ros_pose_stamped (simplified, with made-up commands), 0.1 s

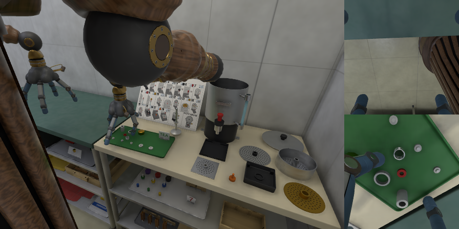R 472 128 41, 0 0 -100, -8 100 0, 102, tips 0 -50 186, 145 0 158, 0 72 186, -146 0 157. L 354 475 188, 1 0 -100, 68 -74 0, 195, tips 0 110 179, 110 0 179, 0 -110 179, -110 0 179. Base. Camera -147 -403 548, 82 34 -46, 39 -92 2
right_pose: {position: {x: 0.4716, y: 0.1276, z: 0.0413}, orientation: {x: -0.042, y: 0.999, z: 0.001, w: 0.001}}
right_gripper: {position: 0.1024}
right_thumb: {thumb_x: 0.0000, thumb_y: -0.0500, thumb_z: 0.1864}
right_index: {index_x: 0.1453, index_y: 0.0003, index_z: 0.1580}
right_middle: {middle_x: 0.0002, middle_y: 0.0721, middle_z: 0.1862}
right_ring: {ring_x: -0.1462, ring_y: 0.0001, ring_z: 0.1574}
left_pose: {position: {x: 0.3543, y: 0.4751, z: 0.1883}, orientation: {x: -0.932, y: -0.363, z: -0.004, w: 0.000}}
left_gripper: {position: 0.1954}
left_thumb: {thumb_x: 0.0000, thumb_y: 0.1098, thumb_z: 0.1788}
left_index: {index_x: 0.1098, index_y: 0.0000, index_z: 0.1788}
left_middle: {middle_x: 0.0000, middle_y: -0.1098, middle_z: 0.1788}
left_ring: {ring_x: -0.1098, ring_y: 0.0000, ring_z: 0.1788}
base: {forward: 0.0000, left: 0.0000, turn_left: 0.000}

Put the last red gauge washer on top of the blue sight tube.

right_gripper: {position: 0.0522}
right_thumb: {thumb_x: 0.0000, thumb_y: -0.0203, thumb_z: 0.1789}
right_index: {index_x: 0.1457, index_y: 0.0003, index_z: 0.1576}
right_middle: {middle_x: 0.0002, middle_y: 0.0476, middle_z: 0.1845}
right_ring: {ring_x: -0.1455, ring_y: 0.0001, ring_z: 0.1571}
left_pose: {position: {x: 0.3544, y: 0.4752, z: 0.1882}, orientation: {x: -0.932, y: -0.363, z: -0.004, w: 0.000}}
